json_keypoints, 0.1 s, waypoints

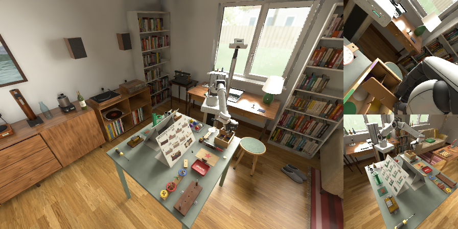R 592 261 142, 0 21 -98, -96 27 6, 0, tips 21 57 176, 33 75 178, 9 75 177, -14 61 79, -31 59 72. Base. Camera 1767 191 1064, -76 -34 -56, -40 92 -1
{"arm": {"points": [591.8, 235.9, 258.8, 601.7, 258.6, 141.0, 582.5, 264.0, 142.1], "thumb": [21.0, 56.6, 175.8], "index": [32.9, 75.1, 177.8], "middle": [9.1, 75.2, 177.5], "ring": [-14.0, 61.3, 79.4], "little": [-31.2, 59.2, 72.2]}, "base": [0.0, 0.0, 0.000]}

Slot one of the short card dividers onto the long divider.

{"arm": {"points": [591.2, 237.7, 255.8, 601.7, 260.3, 138.0, 582.5, 265.8, 139.1], "thumb": [24.0, 79.6, 166.7], "index": [30.9, 65.0, 173.2], "middle": [8.0, 63.7, 171.7], "ring": [-14.2, 61.7, 79.0], "little": [-30.3, 58.2, 72.9]}, "base": [0.0, -0.1, 0.000]}
